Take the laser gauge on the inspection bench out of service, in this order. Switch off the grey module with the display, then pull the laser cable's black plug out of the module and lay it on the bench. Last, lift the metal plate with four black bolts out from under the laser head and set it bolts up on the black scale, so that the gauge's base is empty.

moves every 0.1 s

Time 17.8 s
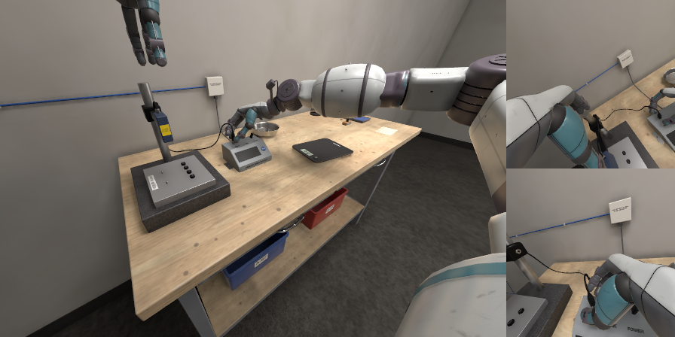C534 R477561401443571458441500580036t522530653i530586654m506586654e617512338 L440499361500600500559500420119t521514652i530370654m506370654e389485254

Rt500506499i500496500m500495500
Rt500505500
Rm500495500
Rt500503500i500496500m500495500
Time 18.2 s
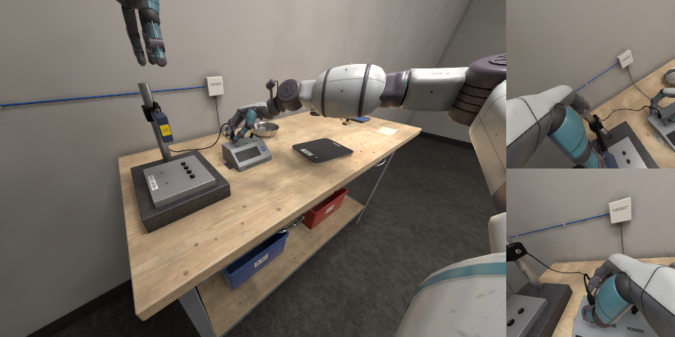C534 R477561401443571458441500580026t522535653i530582654m506581654e617512338 L440499361500600500559500420119t521514652i530370654m506370654e389485253

Rt500503500m500495500
Rt500504500i500496500m500495500
Rt500504500i500496500m500495500
Rt499504500i500496500m500495500
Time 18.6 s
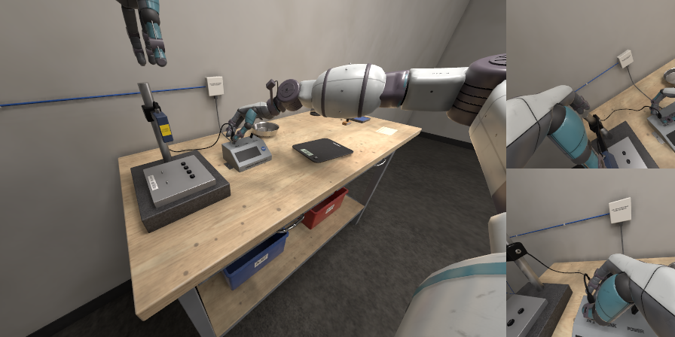C534 R477561401443571458441500580017t522539653i530577654m506575654e617512338 L440499361500600500559500420119t521514652i530370654m506370654e389485253

Rt499504500i500496500m500495500
Rt500504500i500496500m499500500
Rt500499500i500496500
Rt500499500i500496500
